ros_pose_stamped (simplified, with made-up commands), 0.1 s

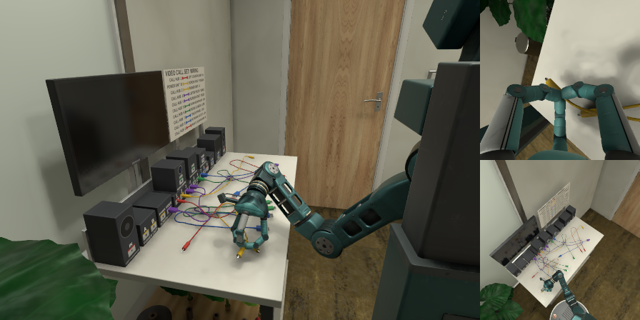R 63 422 45, -57 12 -81, 80 -16 -58, 1, tips 0 -6 134, 9 5 137, -9 5 137. Base. Camera -534 285 535, 91 22 -35, 23 -97 -1
pose: {position: {x: 0.0633, y: 0.4219, z: 0.0455}, orientation: {x: -0.738, y: -0.601, z: 0.194, w: 0.237}}
gripper: {position: 0.0009}
thumb: {thumb_x: 0.0000, thumb_y: -0.0058, thumb_z: 0.1341}
index: {index_x: 0.0086, index_y: 0.0050, index_z: 0.1373}
middle: {middle_x: -0.0091, middle_y: 0.0052, middle_z: 0.1374}
base: {forward: 0.0000, left: 0.0000, turn_left: 0.000}

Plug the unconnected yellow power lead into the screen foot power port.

pose: {position: {x: 0.0342, y: 0.4223, z: 0.0454}, orientation: {x: -0.730, y: -0.611, z: 0.197, w: 0.235}}
gripper: {position: 0.0000}
thumb: {thumb_x: 0.0000, thumb_y: -0.0007, thumb_z: 0.1306}
index: {index_x: -0.0043, index_y: -0.0030, index_z: 0.1268}
middle: {middle_x: 0.0038, middle_y: -0.0027, middle_z: 0.1269}
